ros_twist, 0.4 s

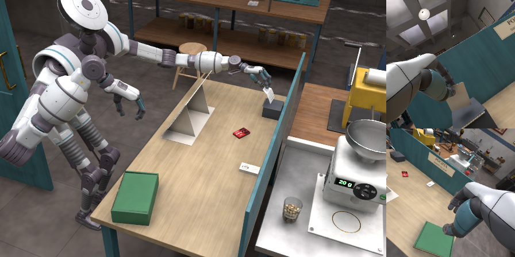R 563 -356 1245, -2 9 -100, 97 25 0, 45, tips 22 25 154, 30 91 155, 6 91 155. L 945 589 968, 72 -18 -67, -65 17 -74, 0, tips 21 -48 153, 30 -66 155, 5 -64 154. Base. Camera 1265 -1463 2135, -29 75 -60, 92 38 3

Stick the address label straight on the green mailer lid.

right_twist: {linear: {x: 0.000, y: 0.000, z: 0.000}, angular: {x: 0.00, y: 0.00, z: 0.00}}
right_gripper: {position: 0.045}
right_thumb: {thumb_x: 0.000, thumb_y: 0.000, thumb_z: 0.000}
right_index: {index_x: 0.000, index_y: 0.000, index_z: 0.000}
right_middle: {middle_x: 0.000, middle_y: 0.000, middle_z: 0.000}
left_twist: {linear: {x: 0.039, y: -0.044, z: 0.223}, angular: {x: 0.00, y: 0.00, z: 0.00}}
left_gripper: {position: 0.000}
left_thumb: {thumb_x: 0.000, thumb_y: 0.000, thumb_z: 0.000}
left_index: {index_x: 0.000, index_y: 0.000, index_z: 0.000}
left_middle: {middle_x: 0.000, middle_y: 0.000, middle_z: 0.000}
cmd_vel: {linear: {x: 0.000, y: 0.000}, angular: {z: 0.000}}
